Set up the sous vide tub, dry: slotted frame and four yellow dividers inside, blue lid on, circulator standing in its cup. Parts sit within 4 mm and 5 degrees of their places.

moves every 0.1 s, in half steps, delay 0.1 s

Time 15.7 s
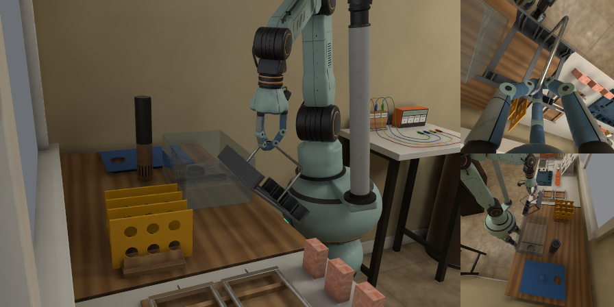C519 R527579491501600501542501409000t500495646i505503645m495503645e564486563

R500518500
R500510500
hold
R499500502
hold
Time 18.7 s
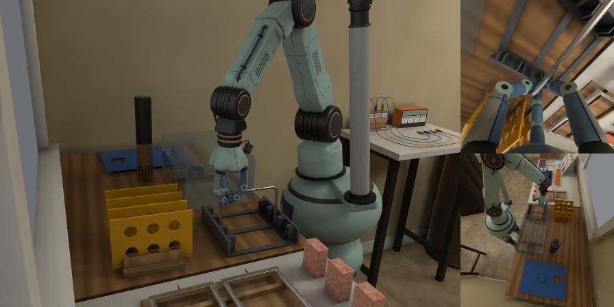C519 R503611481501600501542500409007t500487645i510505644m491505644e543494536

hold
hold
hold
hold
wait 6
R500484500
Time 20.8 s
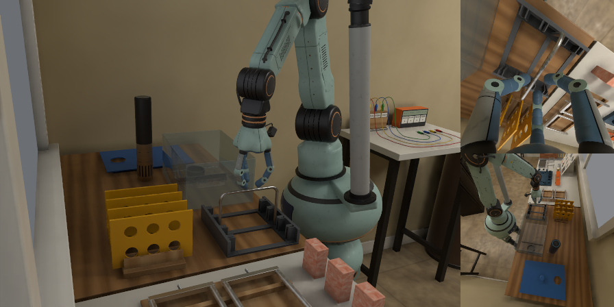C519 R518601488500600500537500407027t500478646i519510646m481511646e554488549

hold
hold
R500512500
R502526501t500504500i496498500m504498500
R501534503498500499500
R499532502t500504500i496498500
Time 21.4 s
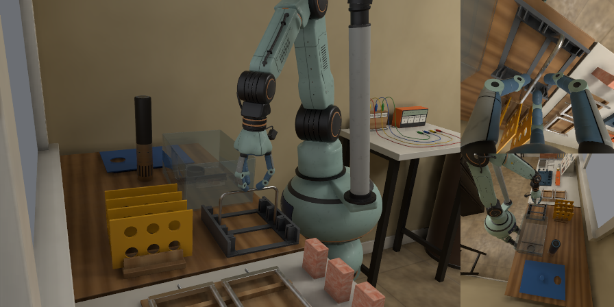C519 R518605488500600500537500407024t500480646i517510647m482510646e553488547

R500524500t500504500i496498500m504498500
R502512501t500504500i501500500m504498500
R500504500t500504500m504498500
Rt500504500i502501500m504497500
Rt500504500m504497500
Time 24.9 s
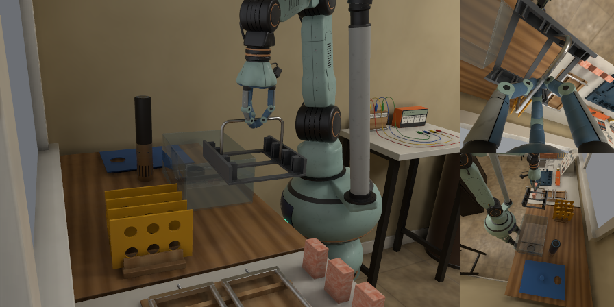C519 R518560489500600500537499407000t500493645i506503645m496502646e564486563

R485448531500498500500
R479448539
R473450550
R468454559502498501500
R465464568
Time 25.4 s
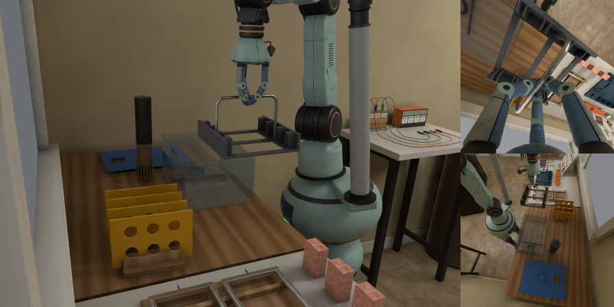C519 R512547500501600499538499407000t500493645i506503645m496502646e569485567

R465474574
R462484582500498500500
R459494583
R459504585502498501500
R459510583
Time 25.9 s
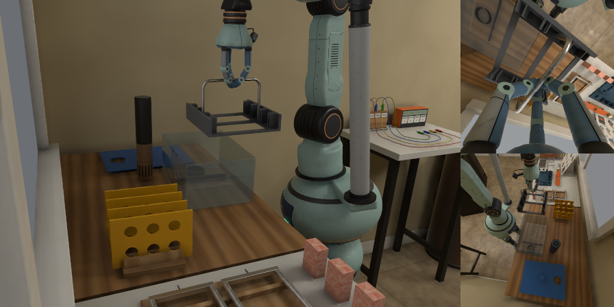C519 R502542521501600499539498408000t500493645i506503645m496502646e576485567

R463514578
R468518571502498501500
R471520562
R475518551
R479516541
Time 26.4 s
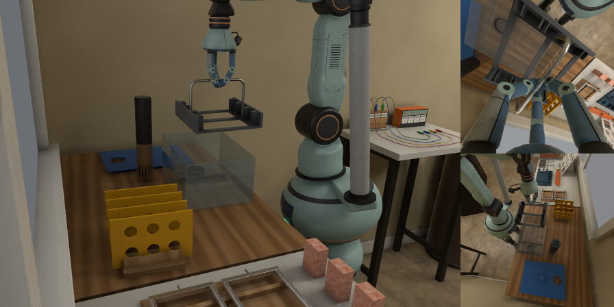C519 R493547540501600499541498409000t500493645i506503645m496502646e576485562

R487514531
R490510522
R493506512502500501500
R497502508
R499500504
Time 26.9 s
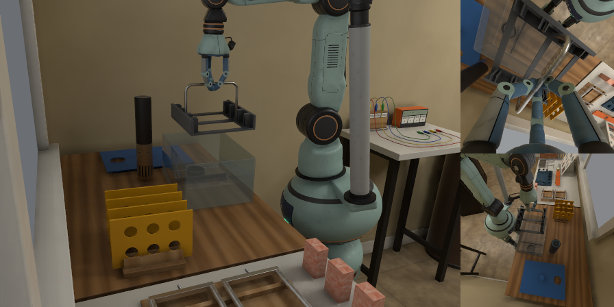C519 R490551547501600500541499409000t500494645i506503645m496502646e575485561

hold
R500498500
hold
hold
R500504500
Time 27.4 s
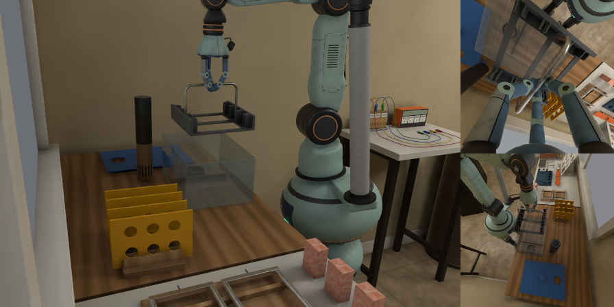C519 R489551548501600500541499409000t500494645i506503645m496502646e575485561

R499514502
R499524502500502500500
R499536502500504500500
R497548501500504500500
R497558501500504500500
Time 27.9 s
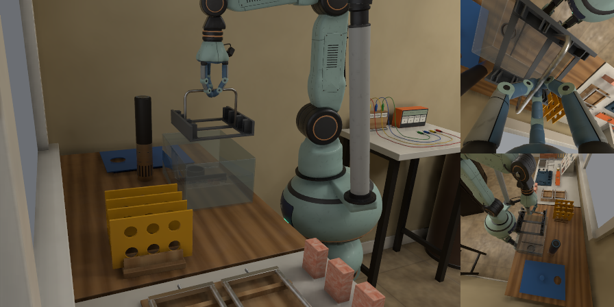C519 R489558548501600500539499408000t500494645i506503645m496502646e574485561

R499566502
R500570500
R501572498
R501570498502502501500
R501570496
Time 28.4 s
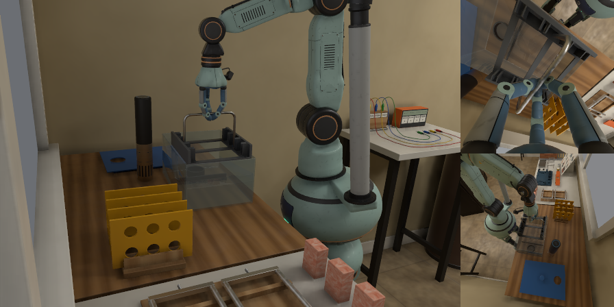C519 R489577548501600500538499407000t500494645i506503645m496502646e569485560

R502572494
R504568495
R504564495
R502554494
R501548496
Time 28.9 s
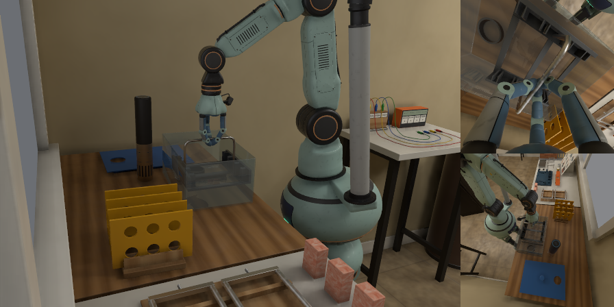C519 R490597546501600501537500407000t500494645i506503645m496502646e560486559

R501538498
R501526498
R503516499
R500508500
R500502500
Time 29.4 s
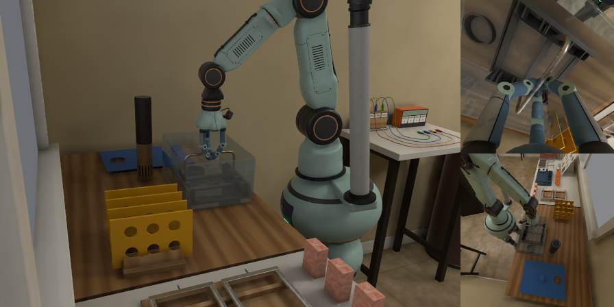C519 R490606546501600501537500407000t500494645i506503645m496502646e555487558

hold
hold
R500502500499500504500
R499506502
R501508503499500504500
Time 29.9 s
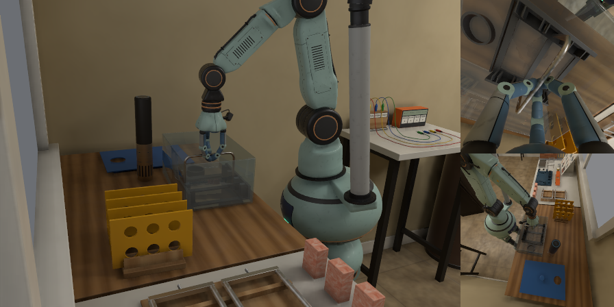C519 R490607546500600500537500407000t500494645i506503645m496502646e555487558

R502508501
R500506500
R500506500
R500504500
hold
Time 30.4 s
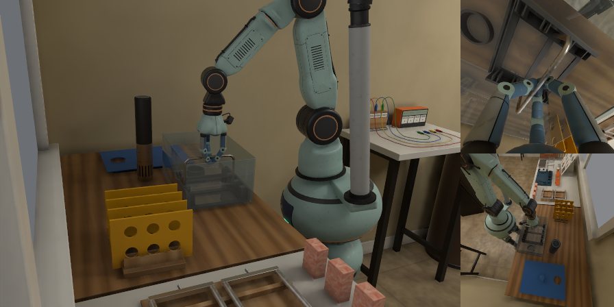C519 R490609546499600500537500407000t500494645i506502645m496502647e554487558

hold
R500502500t500524482i469483471m533481466
Rt500510492i484492487m517490484
Rt500492500i504503499m494503498
Rt500486502i512508501m486508500
Ri512508502
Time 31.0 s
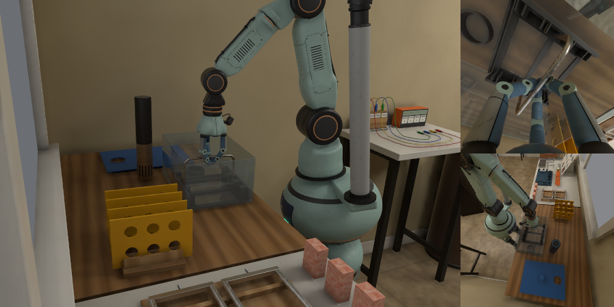C519 R490609546499600500537500407001t500490644i507503644m494503645e554487558

hold
hold
hold
hold
hold
R500484500
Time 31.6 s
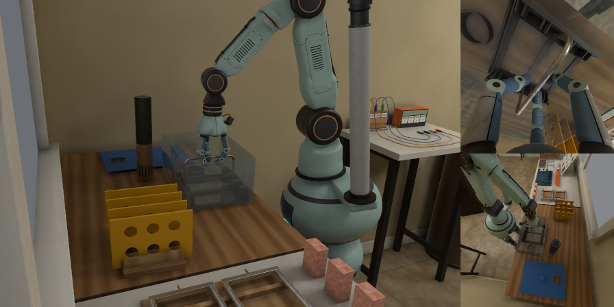C519 R490609546499600500537500407026t500479647i518511646m482510647e554487558

R501466498
R499444496
R494430487
R486430469
R475438451t500501500m501500500
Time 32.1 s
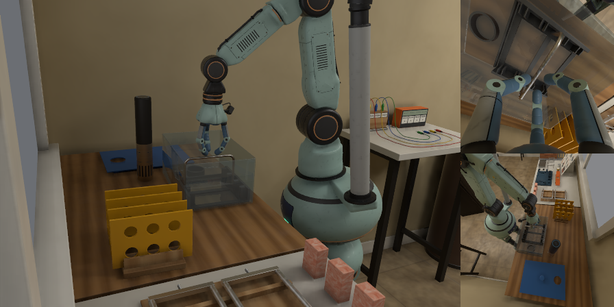C519 R489596544498600500537500407026t500479647i518511646m482510647e562486559

R467452433t500505498i495497498m505497498
R459466419t500501500i499500500m501500500
R455482412i499500500
R454492409498502499500
R452500408498502499500
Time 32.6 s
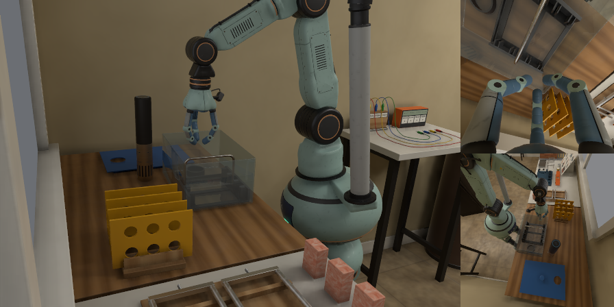C519 R479586524499600500537501407022t500481647i516510646m484510646e551488554

R452508410
R449514411498502499500
R449516411
R448520413
R448524415500500500500
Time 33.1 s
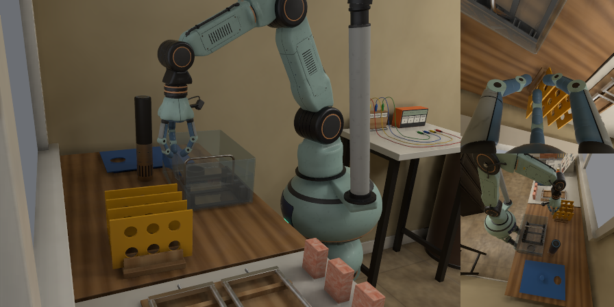C519 R465589499500600500535500406023t500481647i516510646m483510646e533497541

R444528418
R446530425
R455530441497502501500
R466526458
R478516477
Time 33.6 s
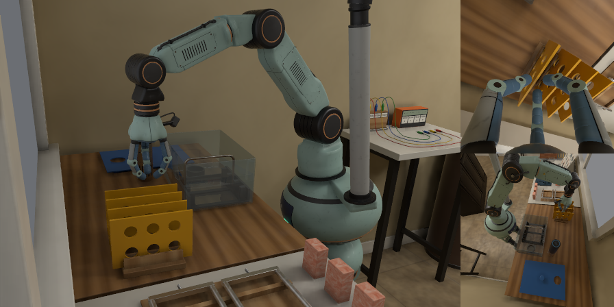C519 R452597480501600500534500406023t500481647i516510646m483510646e519511528

R489508490
hold
hold
hold
R499512502
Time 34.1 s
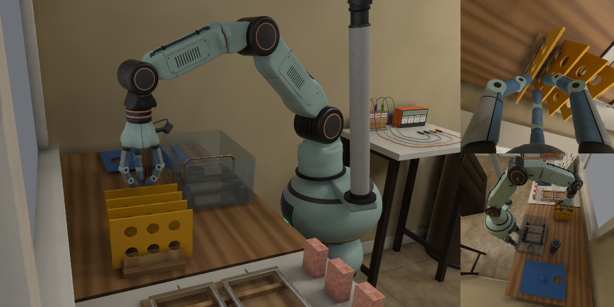C519 R450598477500600500534500406023t500481647i516510646m483510646e518512527

R499526504t500505500i497498501m504498500
R498534506
R499532504t500506500i496497500m504497500
R499522502502500501500t500505500i495497500m504497500
R499512502t500505500i495497500m504497500
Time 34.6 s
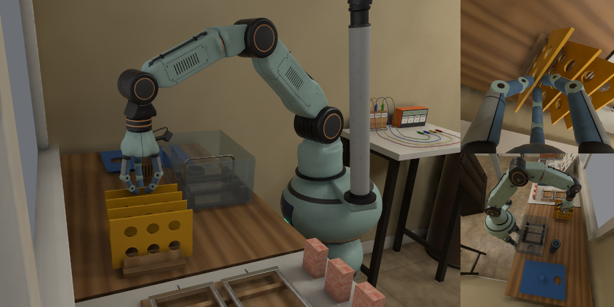C519 R449605478500600500534500406014t500486647i513508647m487508647e517514526

Rt500506500i495497500m504498500
R500502500t500500499i499499500m505497500
R500502500i500499499m505497499
Rm506496499
Rt500503499i498498498m502498498
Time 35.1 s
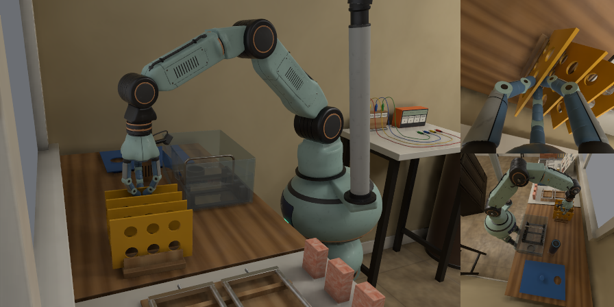C519 R449606478500600501534501406007t500487647i510506647m492506647e516514526

Rt500515493i483490490m515490489
Rt500525485i471483477m527483475
Rt500532478i466479467m534478465
R500496500i468480469m533479466
R500480500i468480468
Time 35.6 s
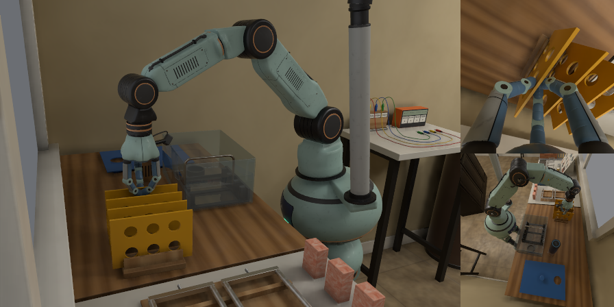C519 R449606479500600501534501406000t500490646i505505645m495505645e517514526

R500460500t500529479
R504436501
R511418506
R526414518
R540418531499500502500
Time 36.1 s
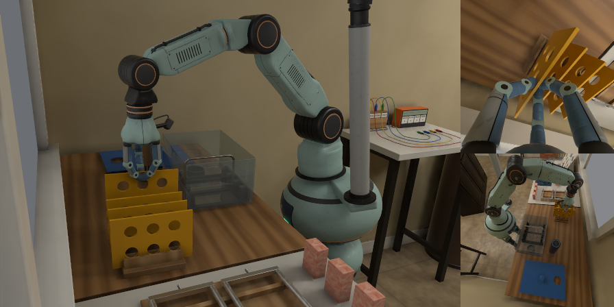C519 R451591479499600500534501406000t500490646i505505645m495505645e522508529

R558432546499498502500
R571446556499498502500
R577454564499500502500
R577460568499500502500
R576462572
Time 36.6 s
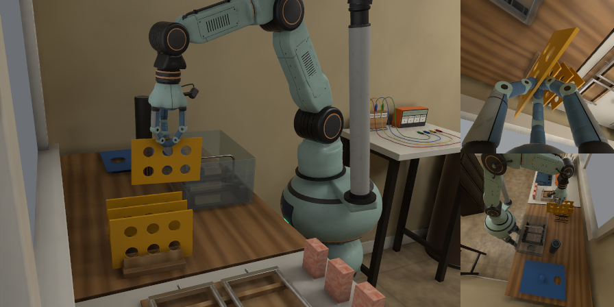C519 R468575493497600499535500406000t500490646i505505645m495505645e542492545

R573462573499500502500
R572460577
R570460576500498500500
R563466574500498500500
R557478572501500503500
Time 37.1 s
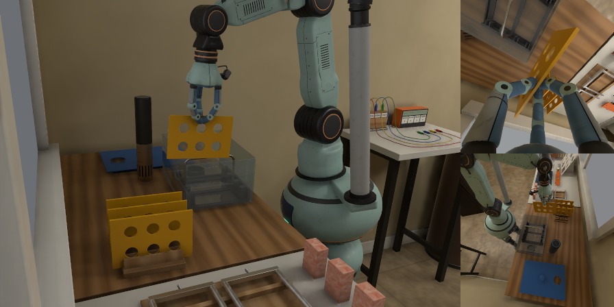C519 R487564513494600498536500407000t500490646i505505645m495505645e566485562

R546504561
R532532546
R518560528
R511582517500500500500
R504590508
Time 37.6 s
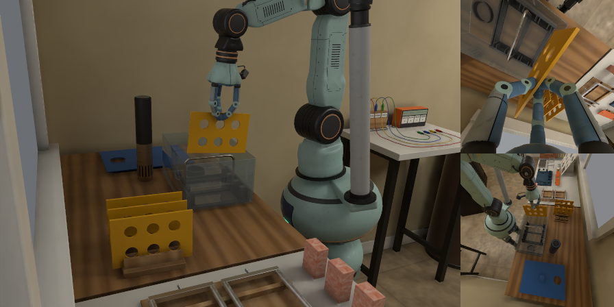C519 R497572526493600498536500407000t500490646i505505645m495505645e576485566

R501586503
R500576500
R500560500
R500534500
R502516501
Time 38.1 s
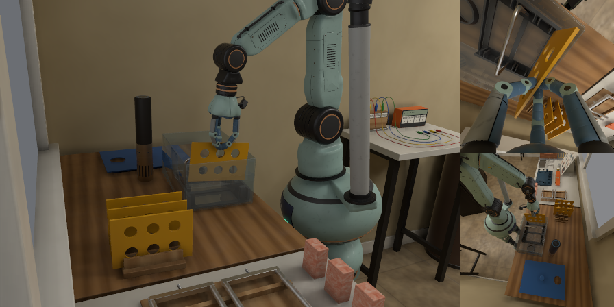C519 R497592527493600498536500407000t500490646i505505645m495505645e569485562

R500506500
hold
hold
hold
R499506504501500498500
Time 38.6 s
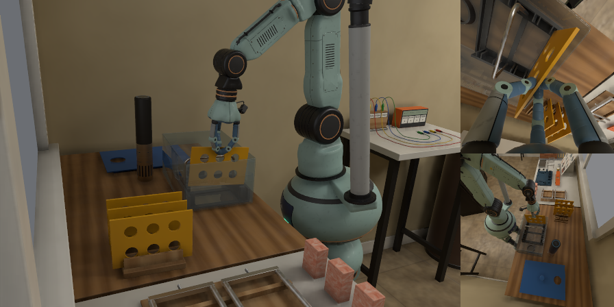C519 R497593527493600498536500407000t500490646i505505645m495505645e568485562

R496514505503500497500
R495518502
R498518499
R506514502
R509510503
